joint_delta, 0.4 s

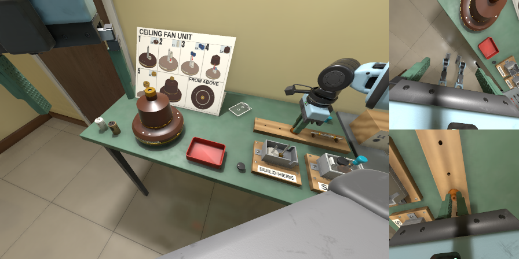R joints -9 102 28 105 96 -76 -32, 434 -494 41, 0 -1 -100, 81 -59 0, 13. L joints 152 25 -87 98 -58 101 -102, 425 77 310, 0 0 -100, 0 -100 0, 110. Torso joints 362. Base. Camera 204 -23 440, 63 -20 -75, -30 -95 0

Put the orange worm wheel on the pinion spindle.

R588479520556517399543488 B500500500
